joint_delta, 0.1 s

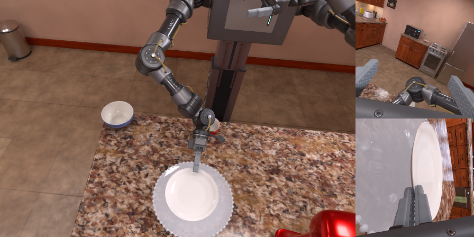R joints 71 26 -112 87 -7 -62 -152, 694 -184 74, 85 -7 -52, 52 -4 86, 4. L joints 94 16 -48 131 -56 -29 -46, 403 -103 609, 31 -95 -7, -94 -32 12, 110. Torso joints 910. Camera 1175 -253 956, -64 -2 -77, -8 100 4

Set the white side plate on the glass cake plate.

R498483465480540506495496 L501500500501500499501500
